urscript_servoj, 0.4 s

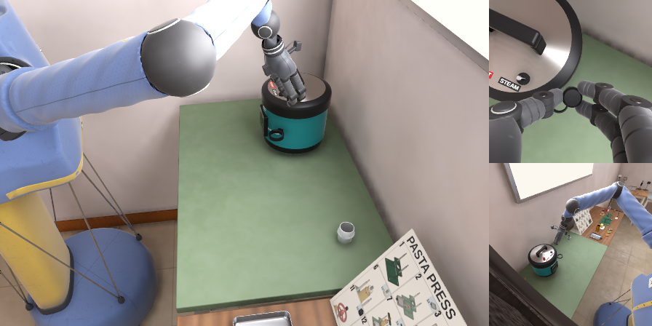R joints 121 42 -111 107 -71 5 -126, 833 -209 273, 35 8 -94, 21 -98 0, 16, tips 0 -20 176, 15 18 178, -15 18 177. Torso joints 578. Base. Camera 393 -1173 916, 21 72 -66, 95 -31 -3
servoj([2.1086, 0.7250, -1.9335, 1.8757, -1.2318, 0.0879, -2.2042])
rq_move(228)
set_thumb([0.000, -0.020, 0.176])
set_index([0.015, 0.018, 0.178])
set_middle([-0.015, 0.018, 0.177])
set_torso([0.578])
set_base([0.000, 0.000, 0.0000])

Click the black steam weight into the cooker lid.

servoj([2.1042, 0.6073, -1.8970, 1.8483, -1.2332, 0.1035, -2.1375])
rq_move(253)
set_thumb([0.000, -0.006, 0.170])
set_index([0.015, 0.004, 0.172])
set_middle([-0.015, 0.008, 0.174])
set_torso([0.576])
